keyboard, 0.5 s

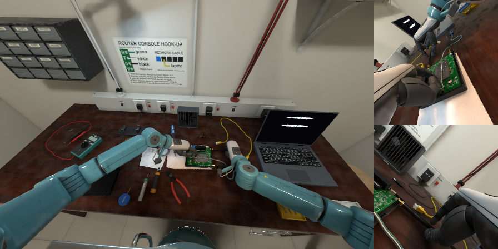R 212 572 355, 4 88 47, 7 -47 88, 4, tips 15 33 124, 15 61 126, 6 44 74. L -11 579 329, 14 99 4, -95 15 -26, 0, tips 33 -78 95, 29 -110 122, 5 -40 64. Base. Head 3 47. Camera 1343, 0 73 69, 100 0 0

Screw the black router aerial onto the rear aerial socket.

R> x4 thumb 0 5 -1 index 0 -6 1
